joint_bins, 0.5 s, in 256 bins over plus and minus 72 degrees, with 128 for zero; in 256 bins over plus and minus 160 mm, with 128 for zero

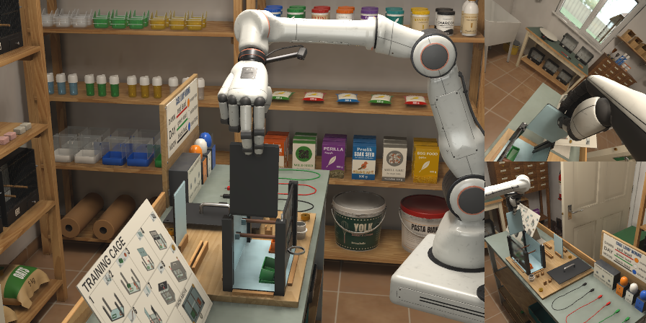R joints -23 12 76 8 109 -123, 464 348 386, -4 9 -100, -36 93 10, 0, tips 22 58 174, 32 78 177, 9 78 176, -14 61 79, -31 60 72. Torso joints 516. Base. Camera -323 1701 889, 49 -81 -32, -86 -52 -1

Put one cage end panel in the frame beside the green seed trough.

129 128 131 130 126 127 0 128 128 128 128 128 128 128 128 128 128 128 128 128 128 128 128 128 128 128
